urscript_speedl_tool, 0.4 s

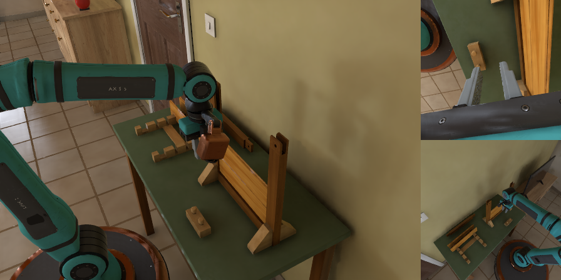R -55 655 821, 0 100 0, 89 -1 46, 28. Base. Camera 1585, -3 60 80, 100 5 0

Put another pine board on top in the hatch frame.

speedl(in_tool([0.230, -0.003, 0.037, 0.00, 0.00, 0.00]), a=5)
rq_move(190)
set_base([0.000, 0.000, 0.000])
